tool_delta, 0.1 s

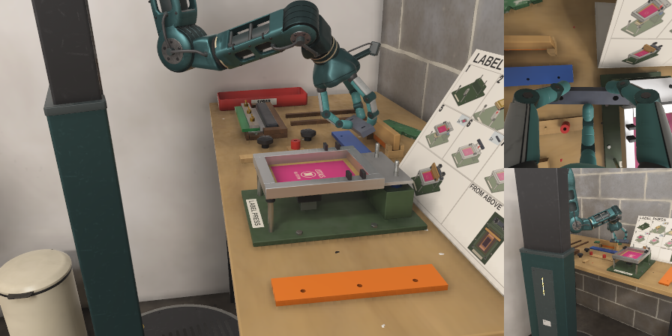R 208 289 920, 40 91 -8, -40 10 -91, 49, tips 0 -41 153, 35 20 152, -15 8 148. Base. Camera 412, -1 39 92, 100 4 0

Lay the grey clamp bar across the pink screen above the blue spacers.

R533541493494499498485t500502500i498499500m515491490
